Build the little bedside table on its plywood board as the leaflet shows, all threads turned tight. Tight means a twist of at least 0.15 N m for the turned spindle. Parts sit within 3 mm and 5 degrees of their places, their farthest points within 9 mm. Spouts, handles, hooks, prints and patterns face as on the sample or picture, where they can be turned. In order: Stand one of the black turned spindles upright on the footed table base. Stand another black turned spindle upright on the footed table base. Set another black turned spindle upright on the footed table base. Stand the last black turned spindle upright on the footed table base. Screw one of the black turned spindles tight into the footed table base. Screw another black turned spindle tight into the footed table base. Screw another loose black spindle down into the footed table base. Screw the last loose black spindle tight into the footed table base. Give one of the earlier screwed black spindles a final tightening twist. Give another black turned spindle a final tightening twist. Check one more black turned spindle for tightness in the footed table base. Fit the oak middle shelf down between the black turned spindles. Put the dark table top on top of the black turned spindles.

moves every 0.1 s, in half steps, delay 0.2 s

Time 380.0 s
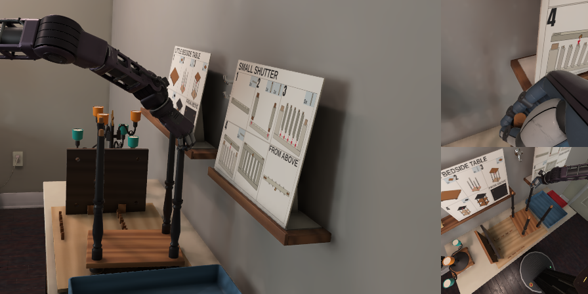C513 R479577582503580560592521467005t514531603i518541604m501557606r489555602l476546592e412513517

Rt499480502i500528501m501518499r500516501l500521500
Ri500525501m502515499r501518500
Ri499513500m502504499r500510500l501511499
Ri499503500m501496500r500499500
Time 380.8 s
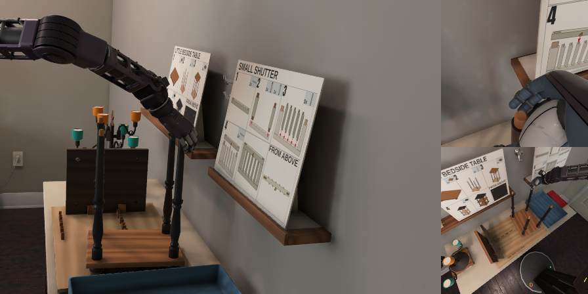C513 R478577582503580560592522467046t513510605i518569605m503570605r489570602l477570592e412513518

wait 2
R495518496506492500500t500499500i500501500m500501500r500501500l500502500
R494540490511484499500t500498500i500502500r500502500
R496568484511476499500
R497586487507474498500r500501500
R500600494503474497500
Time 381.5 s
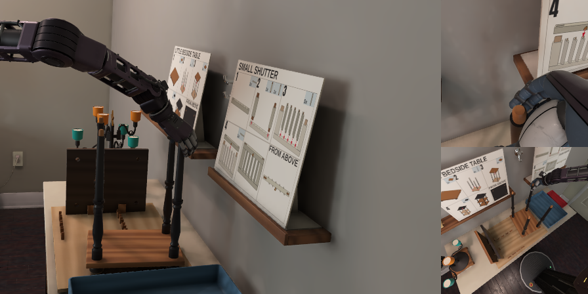C513 R478581581500578563593523472048t513509605i518569605m503570605r489570602l477572591e412516516

R500604500501478498500t500501500i500499500r500499500l500499500
R498600501
R496588501r500497500l500498500
R496572501t500509499i500495500m500498500
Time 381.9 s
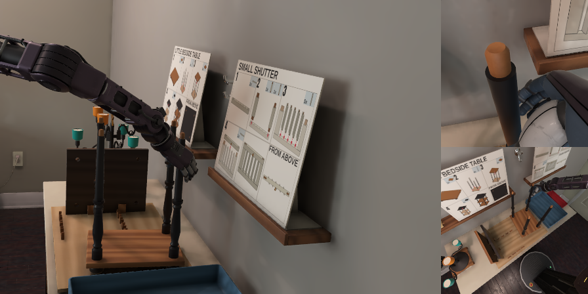C513 R478599579489576564597523489049t513508605i518570605m503570605r489571602l477572592e412530518

R496560501t500503500i500497500m500497500r500497500l500498500
R498550501t501514499i500492500m500496500l500498500
R498540501t500498500i500500501m500498500
R498524501i500501500
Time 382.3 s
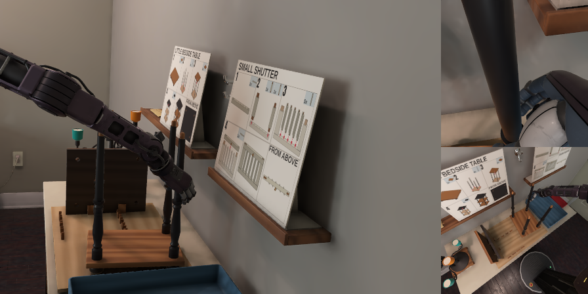C513 R478614579488576564597523491041t513514604i518567605m503568605r489568602l477570592e410544522

hold
hold
hold
hold
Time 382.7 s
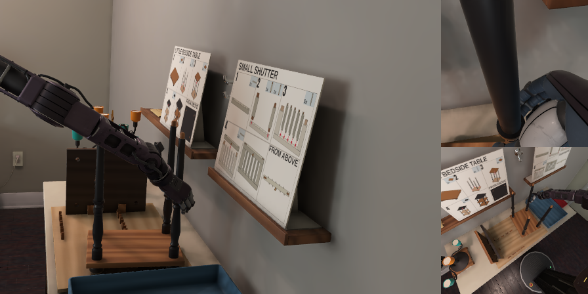C513 R478620579488576564597523491041t513513604i518566605m503566605r489567602l477569592e408550525

hold
hold
hold
R496496501
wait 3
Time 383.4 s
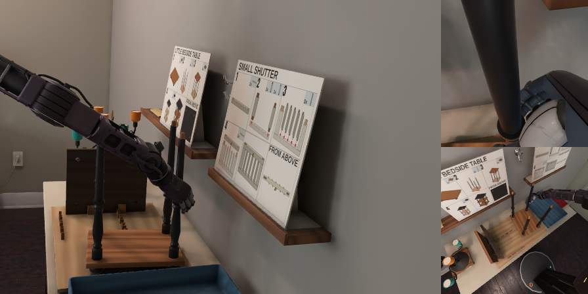C513 R478620579488576564597522491042t513512604i518567605m503566605r489567602l477569592e408549525

Rt500505500i500495500m500495500r500495500l500494500
hold
Ri500495500r500495500l500494500
Rt500504500i500495500m500495500r500494500l500495500
Ri500501500r500494500l500495500
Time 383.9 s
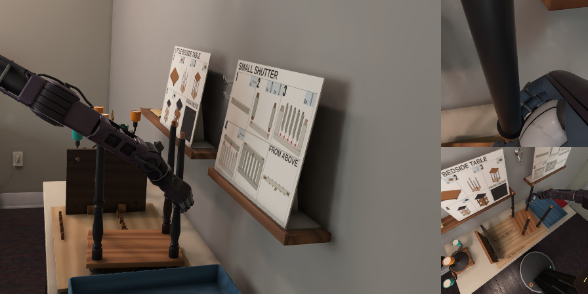C513 R478620579488576564597522491034t513516604i518563605m503562605r489563602l477563592e408549525

Rt500503500i500501500m500495500r500494500l500495500
Rt500504500m500501500r500494500l500495500
Rr500494500l500495500
Rt500504500r500494500l500495500
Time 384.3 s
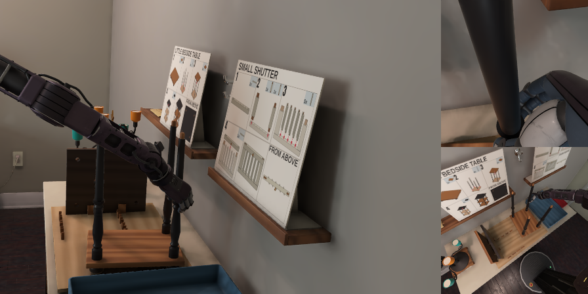C513 R478620579488576564597522491029t513519604i518563605m503560606r489556602l477557592e408549525

Rt500499500m500499500r500502500l500499500
Rt501514497i500492499m501495499l500504500
Rt503528489i500484496m501491497
Rt503531487i499483496m501490497
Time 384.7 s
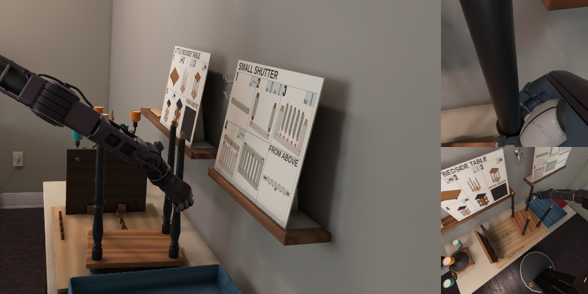C513 R478620579488576564597522491028t513521604i518563605m503561605r489553603l476553592e408549525

Rt503530486i499483495m500488496r501496499l501500500
Rt502529487i499482495r501495498
Rm500487496l500499500
Ri499481495m501487496r501494498l500499500
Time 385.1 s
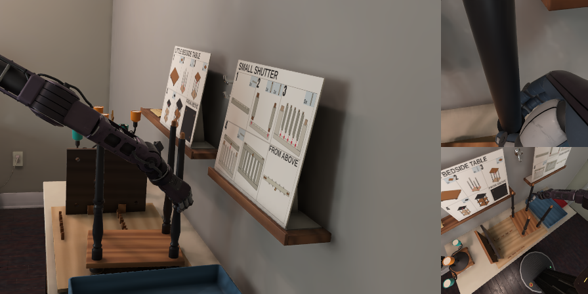C513 R477620579488576564597522491023t514525604i518561605m503561605r489555603l477557592e408549525

Rt500526489r500496499l500499500
Rt501532484i499479493m501485495
Rt501535480i499476491m501484494r500497499e495512496
Rt502537478i499475490m501483493r500497499
Re487526494
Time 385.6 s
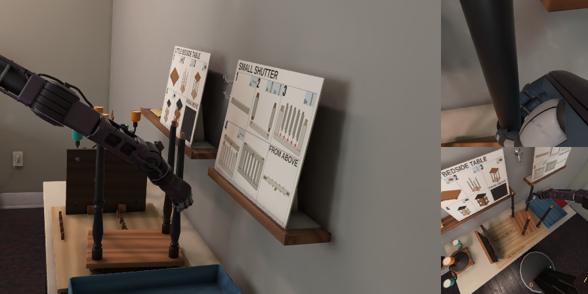C513 R478620579488576564597522491020t515527603i518560605m503560606r490552601l477556592e408549525

Re485530494
Rt501536479e485534496
Rr500499500e485530500
Re485530502
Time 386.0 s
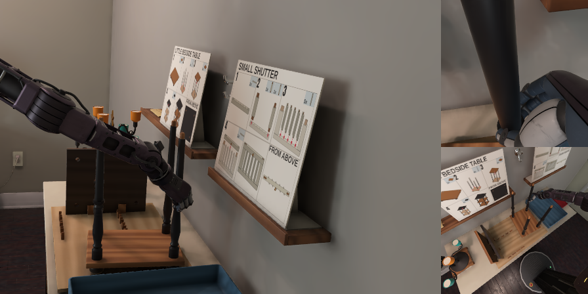C513 R478620579488576564597522491019t515528603i518559605m503560606r489551601l477556592e406553524

hold
R496502501500506500500m501482492r500501501e491516495
R496502501500512500500
R496502501500514500500
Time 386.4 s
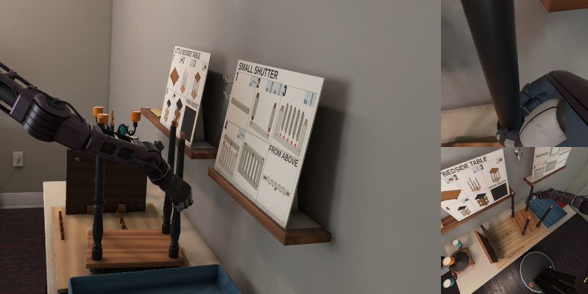C513 R478620579489576564597522491019t515528603i518559605m503560606r489551601l477556592e404558524

R496502501500514500500
R496502501500514500500
R496502501500514500500
R496502501500510500500t502536479r501498500
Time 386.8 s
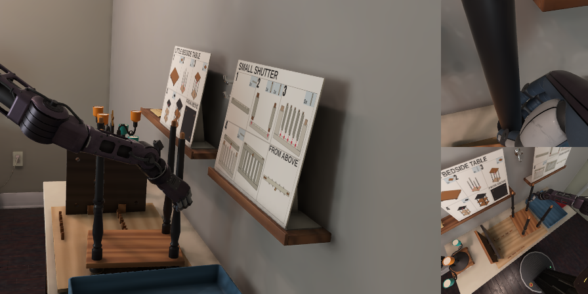C513 R478619579494576565596523482019t514528603i518559605m502560606r489552601l477556592e403559522

R496504501500508500500
R496504501500506500500
R498498501500500500500
hold
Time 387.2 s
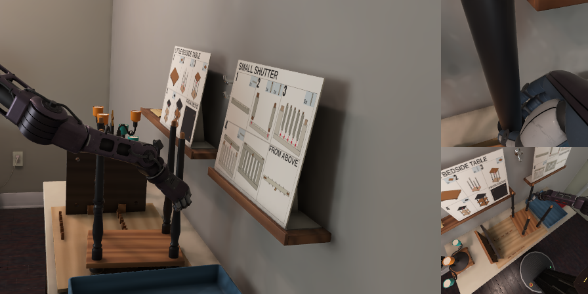C513 R478619580497576565595523477019t513528603i519559605m502560606r489553602l477556592e403559521

hold
hold
hold
R498498501501504498500t502532483i498477491
R498498501501508498500t503535480i498475490m502480491
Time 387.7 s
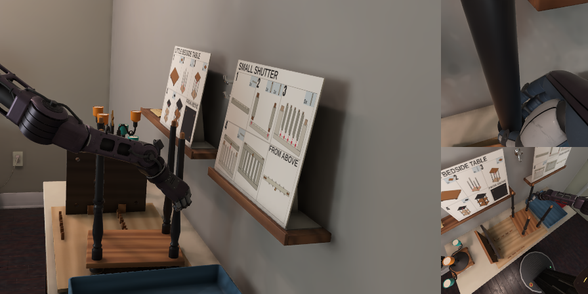C513 R478619580496576565595523478019t513528603i519559605m502560606r489553602l477556592e403559521

R498498501501510498500t501529485i498479492m502482492r501498500
R496498501501510498500t500526488i498481493m502483493
Rt502530485i498479492m502482492
Rt501524489i498482494m502484493r501499500
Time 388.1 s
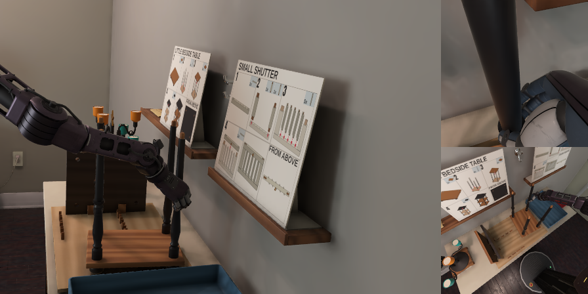C513 R478619580499576565594523474019t512528603i519559605m502560606r489553602l477556592e403559521

Rt502528486i499479493m502482492r500498500
Rt501526488i499480493m502483492
Rt502530485i499478492m502482492
R498500501501504498500t504535480i498475490m502480490
R498500501501508498500
R498498501501510498500
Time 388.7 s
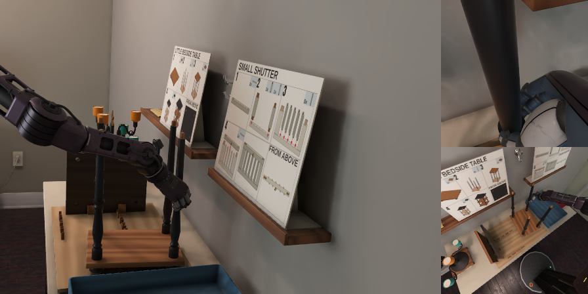C513 R478619579500576565593523472020t512528603i520559605m503561606r489553602l477556592e402559521

R498500501500510500500t504537479m500476489r501494498l500497500
hold
R498498501499504498500
Rt506536479
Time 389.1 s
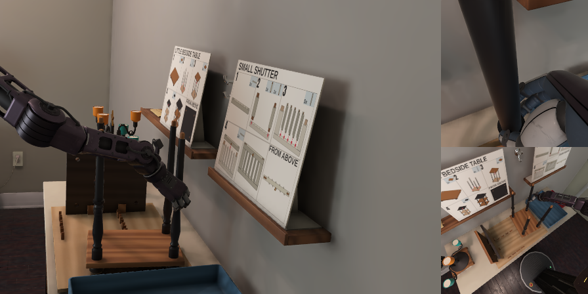C513 R477619579504576565591524467015t512528603i524551604m504561606r489553602l477554592e402560521

Rt505530485i493485494m501477490r501496499
Rt504525489i493488495m501479491r501497500
Rt505527487i493486494m501478490
R498502499500502500500t507531484i495484492m501476488
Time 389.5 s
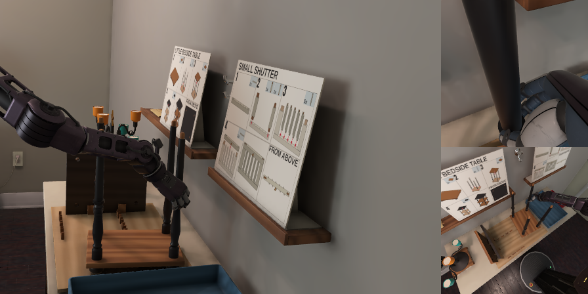C513 R477619580505576565591523467016t511529603i523552604m503562607r489552602l477553592e402560521

Rt504517494i497491497m501487496r501498500
Rt501500500i501500500m501500500r501500500
Rt501498500i501502500m501503500r500502500l500502500
Rt500496500i501504500m501504500r500505500l500505500
Rt500487501i501512501m501509499r500513500l499514500
Rt501480501i499520501m501511499r500512501l499516500
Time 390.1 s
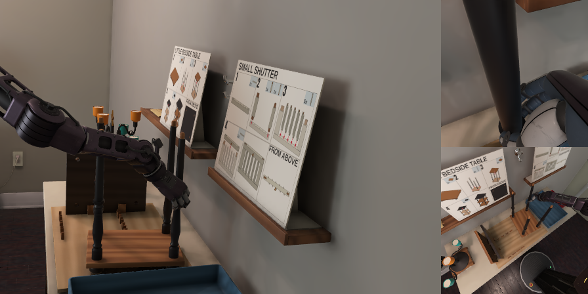C513 R478619580505576565591523466019t511527603i522553604m502564607r489552602l477553592e402560521

Rt502481500i496521500m501504498r500512500l500513500
Rt502491500i495509500m501499499r500507500
Rt501499500i496499500
Rm500498500
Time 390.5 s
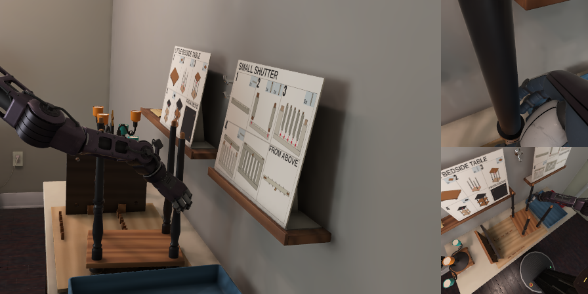C513 R478619579505576565591523466050t512510604i522571605m503574606r489566602l476569592e402561521

hold
Ri500498500
Ri500499500
hold
hold
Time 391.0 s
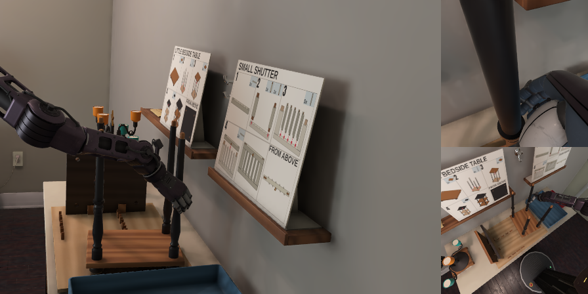C513 R478619579505576565591523466049t513509604i518570605m503570605r489570602l477571592e402561521

R498468501
R498436501
R498404501
R496390501e513452462
R496380501
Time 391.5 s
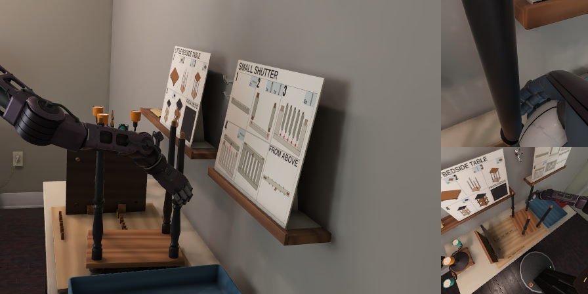C513 R478612579505576565591523466049t513509604i518570605m503570605r489570602l477571592e402559518

R498380501
R497378503
R497378503
R498378501
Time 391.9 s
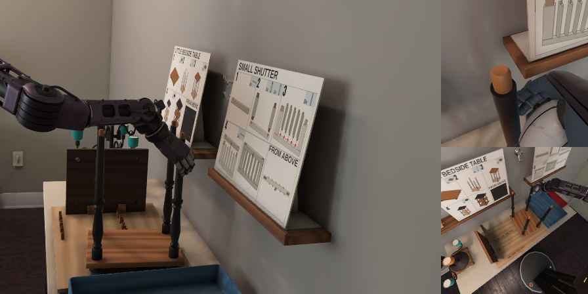C513 R478589579506576565591523466049t513509604i518570605m503570605r489570602l477571592e404550512

R493384504500498500500e513444491
R476398512500494500500e509452490
R450422521500486500500l500501500
R421456536500478500500
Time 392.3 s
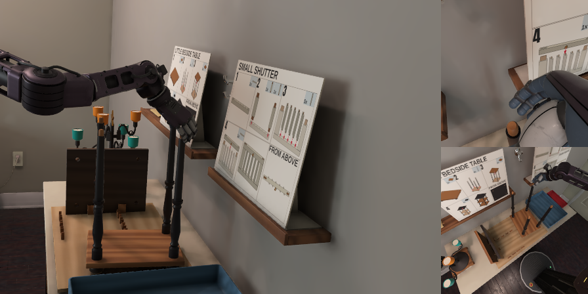C513 R477566580505576565591523466049t513509604i518570605m503570605r489570602l477571592e407540510

R402482545499474498500
R392500551498472499500
R390504552500470500500i500501500r500501500
R390504552500470500500
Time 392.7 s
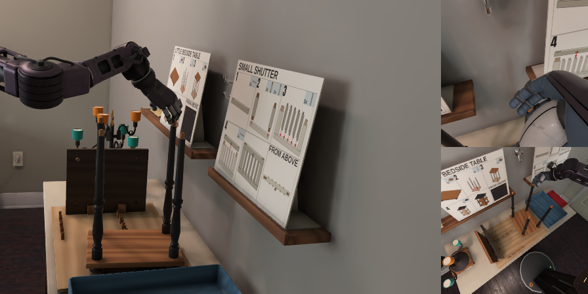C513 R462558587497576564595521479049t513509604i518570605m503570605r489570602l476572592e407536507

R390504552500470500500
R390504552500470500500
R390502552500470500500t500499500e506496510
R394502551500470500500e510488517
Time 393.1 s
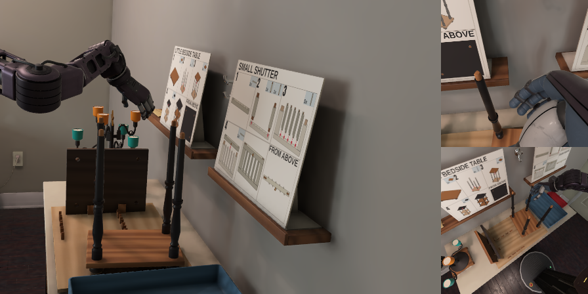C513 R440559596485577562598521498049t513509604i518570605m503570605r489570602l476572592e406538506

R399502549498472499500e514478518
R418502539498478499500e512486522
R442500527500484500500e508492517
R468500516
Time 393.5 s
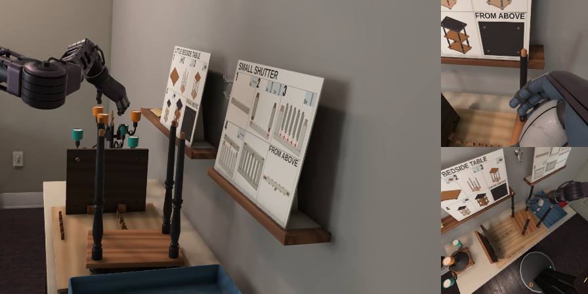C513 R420560605474577558597521516050t513508604i518570605m503570605r489570602l476572592e407537509

hold
hold
hold
hold
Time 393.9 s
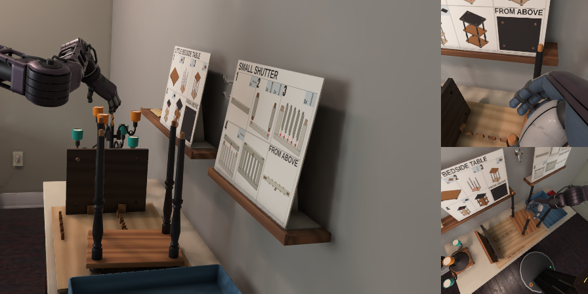C513 R415560608471577557596521521050t513508604i518570605m503570605r489570602l476572592e409536512

hold
hold
R498500501
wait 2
R498530501
R498560501
R499590502
R499604502
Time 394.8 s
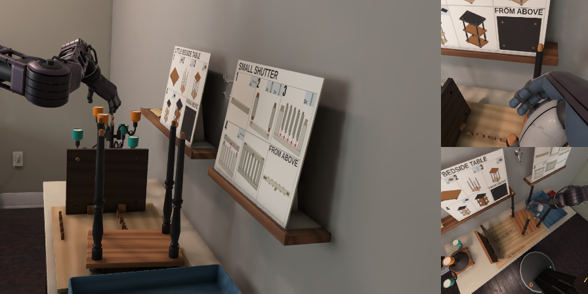C513 R415561608471577557596521521050t513508604i518570605m503570605r489570602l476572592e408537512

R498616501
R498618501e476554495
R498616501
R498614501
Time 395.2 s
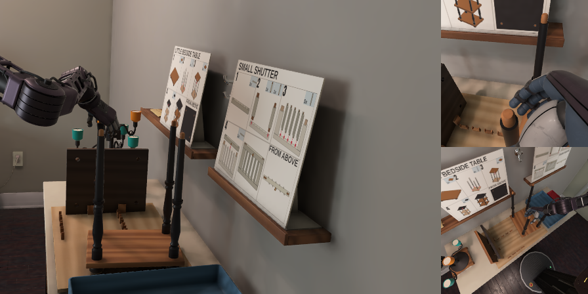C513 R415581608470577557595521521050t513508604i518570605m503570605r489570602l476572592e404548510

R498606501
R498594499t500502500i500499500r500498500l500498500
R498576501t500509500i500496500m500498500
R498564501t500504500m500497500r500497500l500497500e487524509
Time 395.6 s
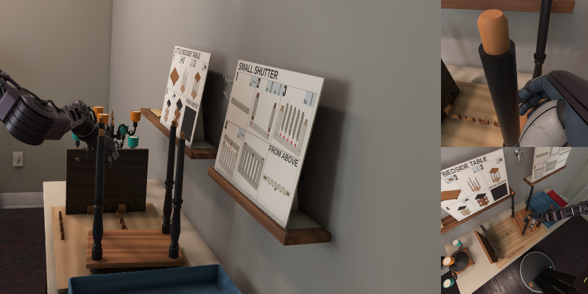C513 R415603608470577557595521521050t513508604i518570605m503570605r489570602l476572592e399558511

R499552502t501515498i500492499m500495499
R499544502t500499500i500499500m500498500
R498528499498498499500
hold
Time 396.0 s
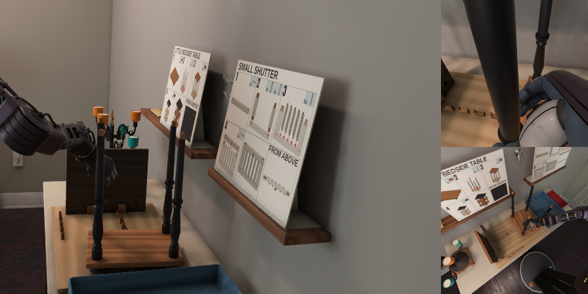C513 R415617608471577557595521522039t513515604i518566605m503567605r489568602l476569592e396564513

hold
hold
hold
hold
R499498502
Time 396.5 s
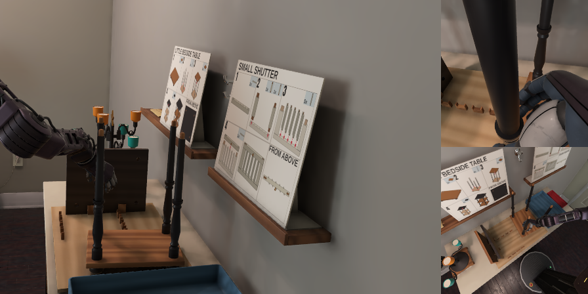C513 R415621608470577556595521522041t513513604i518566605m503567605r489567602l476569592e396565513

hold
R499498502
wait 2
Rt500505500i500495500m500495500r500495500l500495500
hold
Ri500495500m500495500r500495500
Rt500504500i500495500m500495500r500495500l500495500
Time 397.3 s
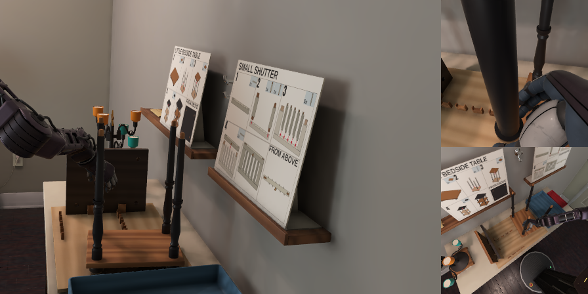C513 R415620608470577556595521522037t513514604i518564605m503564606r489565602l476566592e396565513

Ri500495500m500495500r500495500l500495500
Rt500504500i500495500m500494500r500495500l501495500
Rt500499500i499500500m500494500r500495500l501495500
Rt500501500i500499500m500499500r500494500l500494500
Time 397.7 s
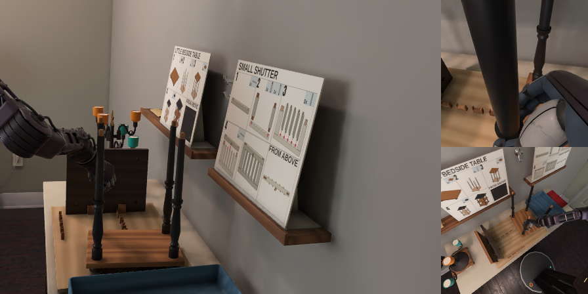C513 R415620608470577556595521522028t513518605i518559606m503558606r489559602l476560592e396565513

Rt501518495i499490497m500496498
Rt503532488i500483494m500493496
Rt503533487i499482494m500491496
Ri499481494m501489496r500499500l500499500
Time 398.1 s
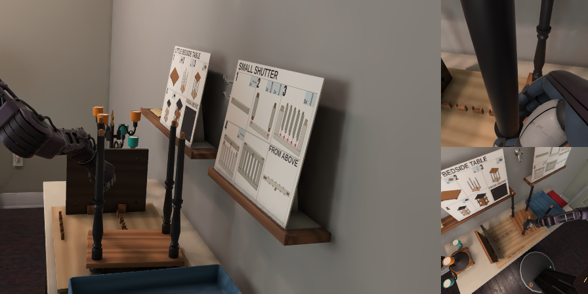C513 R415620608470577556595521522025t513519604i518558605m503557606r489553602l476554592e396565513

hold
Rt504535484i499479492m501487495
hold
Rt505538481i499476491m501486495
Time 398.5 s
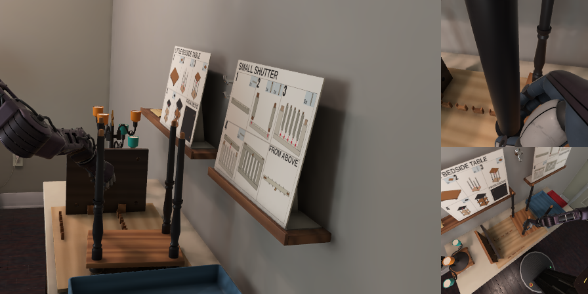C513 R415620608470577556595520522024t512521604i518558605m503557605r489552602l476553592e396565513

R498500499t506541478i500475490m501485494
R494500498
R490500499500498500500
R486500498i491483492m500482492
R482502497499496502500t507537479i490487494m501479491r501497499
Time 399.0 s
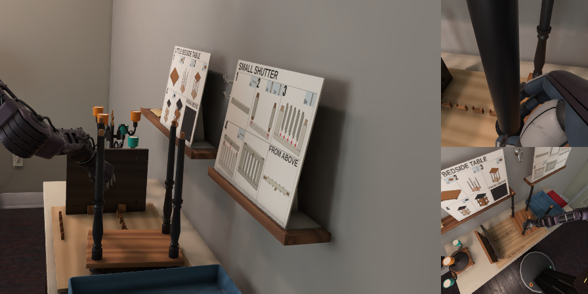C513 R415620608471577556595520522020t511523604i526552604m504559606r489551602l476553592e396565513

R476504495501496502500t507536480i491485493m501477490r501495499
R473508492499494502500t505532482i493478491m502472489r502491499l500496500
R473508492
R478508496
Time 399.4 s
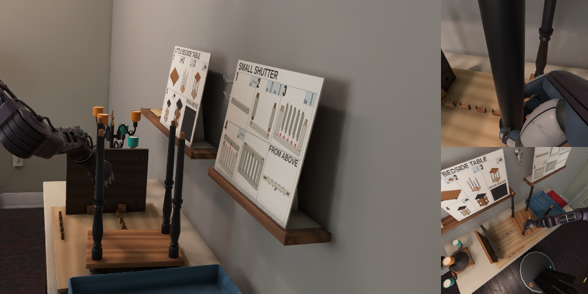C513 R413619608470577556595519524015t513530602i523553604m502562607r488554602l476553592e395565512

R484510498499498504500t507535480m495472487
hold
Rt508536479r502492497
R488512497
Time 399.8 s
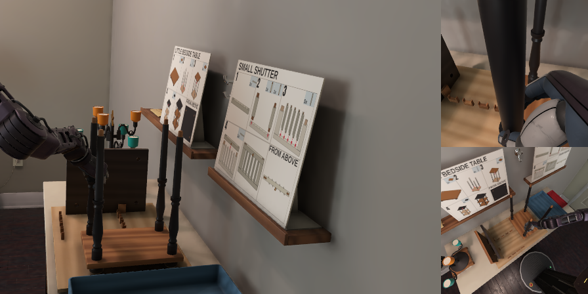C513 R410619607470578555595518526016t512527603i520550605m509560607r488551602l476549592e394566511

hold
hold
R488512497496506505500
R488512497496510505500
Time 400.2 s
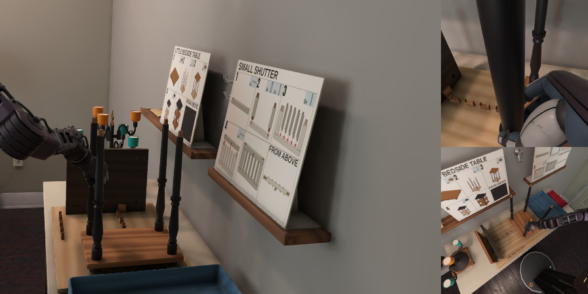C513 R410619607469577556595518527015t512527603i520550605m499558607r488550602l476549592e394566511

R488512497496514505500
R488512497496514505500
R488512497496514505500
R488512497498512506500
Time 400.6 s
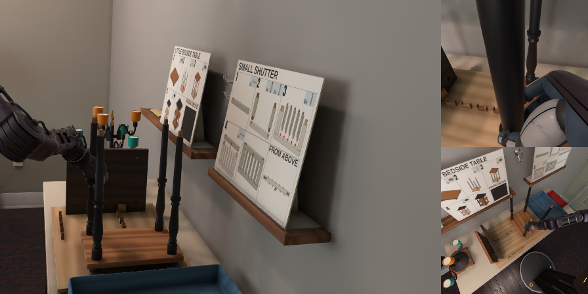C513 R410619607473577558596518521015t512527603i520550605m499558607r488550602l476549592e393567511

R488512497498510506500m506475487
R488512497496508505500
R488510497496506505500
R488510497496506505500
